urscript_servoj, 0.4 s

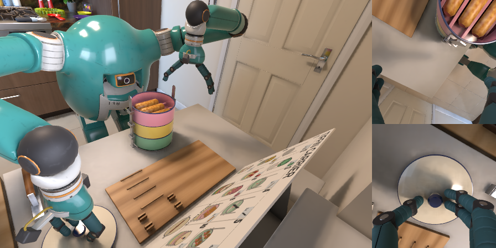R joints 117 75 -91 83 -78 80 2, 589 -321 832, 0 0 -100, -87 -50 0, 35, tips 0 -27 146, 12 26 146, -12 26 146. L joints 131 74 -69 126 -63 95 -67, 379 143 985, 1 -1 -100, -87 -49 0, 126, tips 0 91 135, 12 -90 136, -12 -91 136. Torso joints 357. Camera 862 -325 1283, -58 58 -57, 64 76 12
servoj([2.0377, 1.3061, -1.5892, 1.4501, -1.3572, 1.3938, 0.0396]) # right
rq_move(183) # right
set_thumb([0.000, -0.027, 0.146]) # right
set_index([0.012, 0.026, 0.146]) # right
set_middle([-0.012, 0.026, 0.146]) # right
servoj([2.2933, 1.2927, -1.2122, 2.1966, -1.0933, 1.6583, -1.1636]) # left
rq_move(0) # left
set_thumb([0.000, 0.091, 0.135]) # left
set_index([0.012, -0.090, 0.136]) # left
set_middle([-0.012, -0.091, 0.136]) # left
set_torso([0.357])

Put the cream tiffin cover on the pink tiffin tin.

servoj([2.0337, 1.3057, -1.5893, 1.4508, -1.3590, 1.3884, 0.0399]) # right
rq_move(218) # right
set_thumb([0.000, -0.016, 0.146]) # right
set_index([0.012, 0.016, 0.146]) # right
set_middle([-0.012, 0.016, 0.146]) # right
set_thumb([0.000, 0.091, 0.134]) # left
set_index([0.012, -0.091, 0.136]) # left
